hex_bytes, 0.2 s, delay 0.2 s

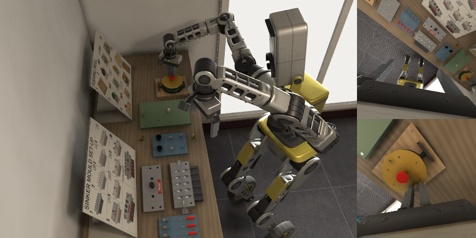R -79 1277 1430, 0 100 0, -91 0 41, 14. L 52 863 735, 0 100 0, -50 0 86, 110. Base. Camera 2166, -2 76 65, 100 3 0

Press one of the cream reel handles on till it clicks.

7FD801824800800800FFF800800800800800800000800800800
